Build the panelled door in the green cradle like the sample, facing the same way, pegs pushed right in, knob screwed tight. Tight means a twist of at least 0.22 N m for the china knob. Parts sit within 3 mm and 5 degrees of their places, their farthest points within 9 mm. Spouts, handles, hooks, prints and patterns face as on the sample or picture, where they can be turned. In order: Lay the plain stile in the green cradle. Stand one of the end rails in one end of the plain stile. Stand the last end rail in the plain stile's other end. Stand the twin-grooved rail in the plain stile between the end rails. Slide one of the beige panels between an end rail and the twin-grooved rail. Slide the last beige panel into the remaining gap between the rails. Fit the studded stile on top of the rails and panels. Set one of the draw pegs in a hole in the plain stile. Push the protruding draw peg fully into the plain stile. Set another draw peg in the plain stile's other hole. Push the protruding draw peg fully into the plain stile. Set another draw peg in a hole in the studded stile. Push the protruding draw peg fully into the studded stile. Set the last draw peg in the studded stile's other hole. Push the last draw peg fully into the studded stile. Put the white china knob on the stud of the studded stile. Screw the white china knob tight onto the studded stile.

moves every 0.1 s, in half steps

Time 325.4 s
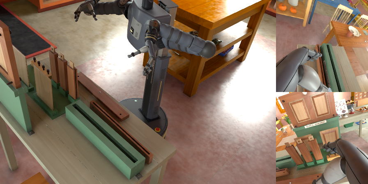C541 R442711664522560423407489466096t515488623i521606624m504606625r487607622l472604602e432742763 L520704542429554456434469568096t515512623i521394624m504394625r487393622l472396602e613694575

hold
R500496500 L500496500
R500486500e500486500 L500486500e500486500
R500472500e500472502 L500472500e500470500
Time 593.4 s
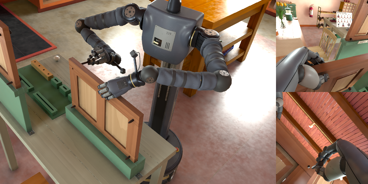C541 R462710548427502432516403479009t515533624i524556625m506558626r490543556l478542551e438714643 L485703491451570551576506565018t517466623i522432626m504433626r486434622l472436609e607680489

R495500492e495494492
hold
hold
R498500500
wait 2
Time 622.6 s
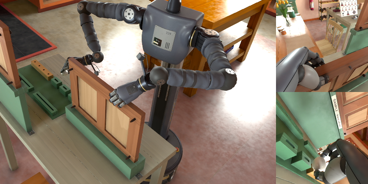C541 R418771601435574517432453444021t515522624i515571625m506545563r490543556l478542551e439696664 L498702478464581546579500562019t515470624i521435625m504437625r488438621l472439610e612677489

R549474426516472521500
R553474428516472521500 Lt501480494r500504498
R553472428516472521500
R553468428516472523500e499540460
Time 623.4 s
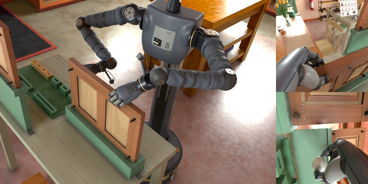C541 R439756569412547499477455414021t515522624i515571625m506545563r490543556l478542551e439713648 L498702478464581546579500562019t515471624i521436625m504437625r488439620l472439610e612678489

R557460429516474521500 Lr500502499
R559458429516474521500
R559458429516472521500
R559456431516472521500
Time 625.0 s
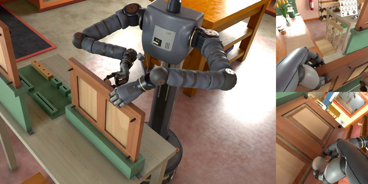C541 R489713513421504439561512421021t515522624i515571625m506545563r490543556l478542551e442709596 L498702478464581546579500562019t515471624i521435625m504437625r487438620l472439610e612678489

R535458465513478517500
R522468472509484513500
R510478477507488510500
R499488484
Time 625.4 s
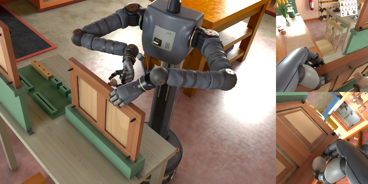C541 R495706506429501430568525431021t515522624i515571625m506545563r490543556l478542551e442702591 L498702478464581546579500562019t515471624i521436625m504437625r487438620l472439610e612678489

R493496490
R496500494500498500500
R498500498
R500500500500500500500
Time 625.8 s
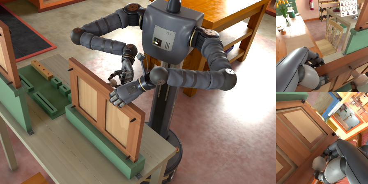C541 R494706505430501429569526432021t515522624i515571625m506545563r490543556l478542551e441701591 L498702478464581546579500562019t515471624i521436625m504437625r487438620l472439610e612678489

hold
R500500500
R496498498
R494498494
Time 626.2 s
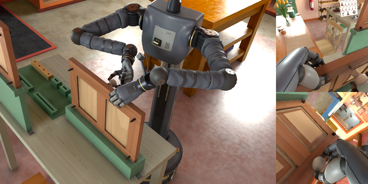C541 R494706505430501429569525432021t515522624i515571625m506545563r490543556l478542551e441701592 L498702478464581546579500562019t515471624i521436625m504437625r487438620l472439610e612678489

R491498491502500498500
R491498489
R491498491500500500500
R491500493
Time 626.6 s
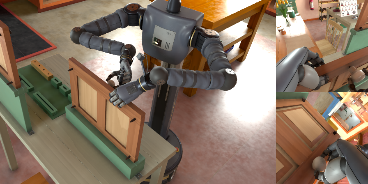C541 R492705503430502429569525432021t515522624i515571625m506545563r490543556l478542551e441700592 L498702478464581546579500562019t515471624i521435625m504437625r487438620l472439610e612678489

R494500494
R494500496t500513498
hold
hold
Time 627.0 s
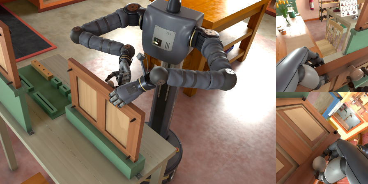C541 R491706502430502429569525433021t515522624i515571625m506545563r490543556l478542551e441700592 L498702478464581546579500562019t515470624i521435625m504436625r487438620l472439610e612678489

R498500498
hold
R498500498498500498500
R498500498489500489500
R498500498476502476500e499532518
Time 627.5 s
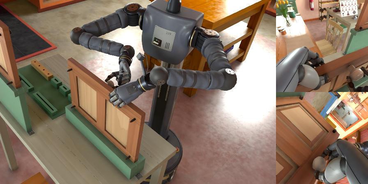C541 R491706502430502429570521432021t514522624i515571625m506545563r490543556l478542551e441701593 L498702478464581546579500562019t515470624i521435625m504436625r487438620l472439610e612678489

R498500498461502461500 Lt500481494i500514496m501507498r500502499
R498500498448502448500
R498500500441502442500e525590536
R498500500441502442500
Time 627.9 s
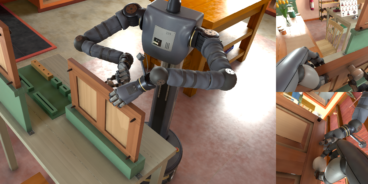C541 R491706502430503429566466433021t513522624i515570625m506545563r490543556l478542551e444716599 L498702478464581546579500562019t515470624i522435625m504436626r487438620l472439610e612678489

R498500498441502442500
R498500498441502442500e551578510
R498500500439502442500
R498500500439502442500t503513497e559560489
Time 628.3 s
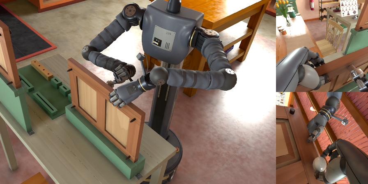C541 R491706502430503429541419457021t513522624i515571625m506545563r490543556l478542551e454733602 L498702478464581546578500562019t515470624i522435625m504436626r487438620l472439610e612678489

R498500498441502442500
R498500498441502440500e568544471
R500500498441502440500
R500500498441504442500
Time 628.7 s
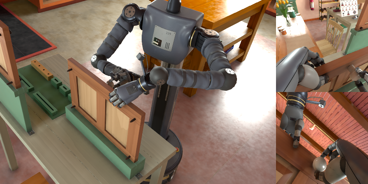C541 R491705502430503429506401491021t514522624i515570625m506545563r490543556l478542551e468742597 L498702478464582545578500562019t515470624i522435625m504436626r487438620l472439610e612678489

R500500500452504453500
R500500500465502467500e542510475
R500500500481500481500
hold
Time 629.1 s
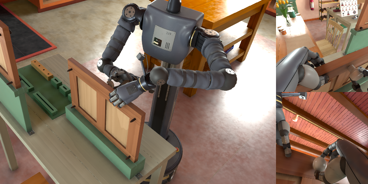C541 R491706502430502429481403516021t514522624i515570625m506545563r490543556l478542551e477745592 L498702478464581546578500562019t515470624i522435625m504436626r487438620l472439610e612677489

Rt504514497
Lm500507497r501501500
R500500498t501513497i501488497m500500501
Rt499500500i500500499m500500502r500499501l500500501
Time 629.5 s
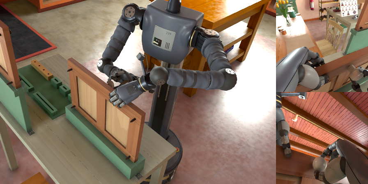C541 R491706502430502429480403517021t514522624i515571625m506545563r490543556l478542551e478746592 L498702478464581546578500562019t515470624i522435625m504436625r488437621l472439610e612677489

Rt499495500i501505500r500499502l500499502
Rt495496500i505504500m500500502r500499503
Rt489500500i512500500m500500502l501499502
Rt483505500i516494500m500500502r500500502
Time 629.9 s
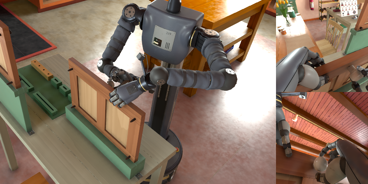C541 R491706501430502429480403517026t506519624i524574625m506545566r490542559l478541553e478745592 L498702478464581546579500562019t515470625i522435625m504436625r488438621l472439610e612677489

Rt485508500i515492500m500500502l501500502
Rt493509500i507491500r500500501
Rt503512500i498489499m500500502r500500501
Rt509514499i492486497
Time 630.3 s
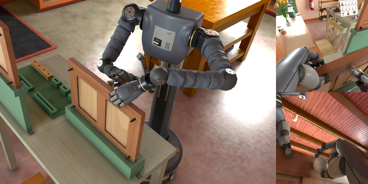C541 R491706501430502429480403517011t496529624i533563625m506545568r490542560l479541555e478745592 L498702478464581546579500562019t515470625i522435625m504436625r488438621l472439610e612677489

Rt512510500i492489497r500500501
Rt512509500
Rt512509500i493490497
Rt513510498i493490496l500500501
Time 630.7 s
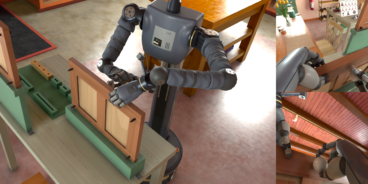C541 R491706502430502429480403517013t500527625i530565625m506545568r490542561l479541555e478745592 L498702478464581546579500562019t515470625i522435625m504436625r488438621l472439610e612677489

Rt514510498i492490496
R500500500500500498500t514511497i491490496
Rt514512497i491489496
Rt513514496i493488496 Lt501480493
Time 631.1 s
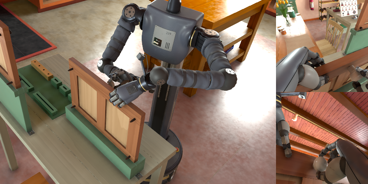C541 R491705501430502429480404517020t510522625i519570625m506545568r490542561l478541556e478746592 L498702478464581546579500562019t515470625i522435625m504436625r488438621l472439610e612677489

Rt511515496i495487497
Rt505500499i497501500m500500501
Rt502498499i498503500
Rt501496500i499504500r500500501
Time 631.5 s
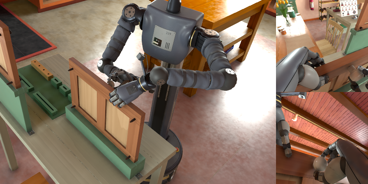C541 R491706501430502429480404517024t515520624i514573625m506545569r490542561l478541556e478746592 L498702478464581546579500562019t515470624i522435625m504437625r488438621l472439610e612678489

Rt498497500i501503500
Rt491499500i509501500
Rt483504500i515496500
Rt481508500i517492500
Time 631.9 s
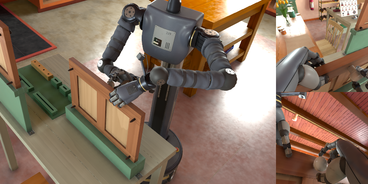C541 R491706501430502429480404517024t503520624i526572625m506545569r490542562l478541556e478746592 L498702478464581546579500562019t515470624i522435625m504437625r488438621l472439610e612678489

Rt488509500i511491500
Rt498511500i502490499
Rt508514499i495487497
Rt511515499i493486496
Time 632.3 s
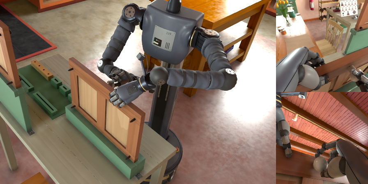C541 R491706501430502429480404517011t496529624i533564625m506545569r490542562l478541556e478746592 L498702478464581546579500562019t515470624i522436625m504437625r488438621l472439610e612678489

Rt512509500i493489497
Rt512508500i492490497
Rt513508499i491490496
Rt514509498i492490496
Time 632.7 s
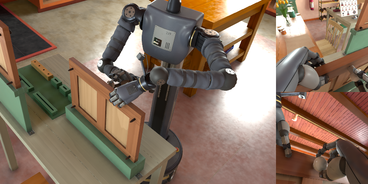C541 R491705501430502429480404517014t500527625i529565626m506545569r490542562l478541556e478746592 L498702478464581546579500562019t515470624i522436625m504437625r488438621l472439610e612677489

Rt514511497i491490496
Rt515512497i492489496
Rt514513496i493488496
Rt512515496i495486496 Lt502479493
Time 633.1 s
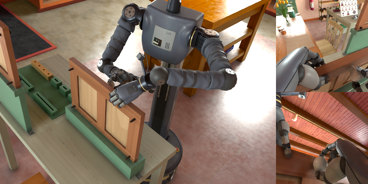C541 R491706501430502429480404517021t512522624i518570625m506545569r490542562l478541556e478746592 L498702478464581546579500562019t515471624i522436625m504437625r488438621l472439610e612678489

Ri497486497
Rt503499500i497502500
Rt501496499i499505500
Rt499496500
